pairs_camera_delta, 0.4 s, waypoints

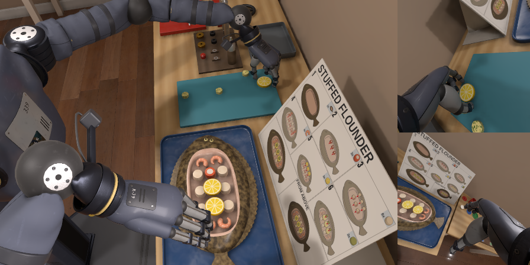R -48 147 550, 11 62 78, 99 -7 -9, 96, tips 15 -12 123, 21 106 124, 4 106 125, -13 107 122, -28 104 102. L 220 -175 1130, 12 62 78, -78 -42 45, 37, tips 15 -11 124, 15 -83 125, 6 -43 74, -10 -40 66, -21 -39 60. Base. Camera 824, -11 -62 -78

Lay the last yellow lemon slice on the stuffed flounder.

R: position x=+0 y=+0 z=+0 | L: position x=+0 y=+1 z=+2 rotation rx=+0.1 ry=-0.1 rz=+0.1 grip=-11 thumb thumb_x=+0 thumb_y=-7 thumb_z=+0 index index_x=+0 index_y=+8 index_z=+0 middle middle_x=+0 middle_y=+0 middle_z=+0 ring ring_x=+0 ring_y=+0 ring_z=+0 little little_x=+0 little_y=+0 little_z=-1
